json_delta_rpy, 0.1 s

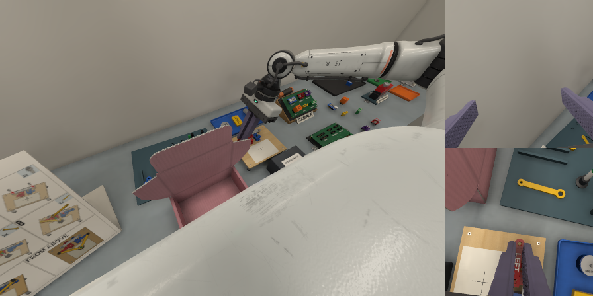R 401 -280 84, 0 34 -94, 100 -2 0, 11. L 407 295 514, 77 -58 -28, -63 -77 -13, 128. Base. Head -30 54. Camera 133 -37 510, 50 -30 -81, -51 -86 0

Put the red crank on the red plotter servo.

{"right": {"grip": 0.00}}
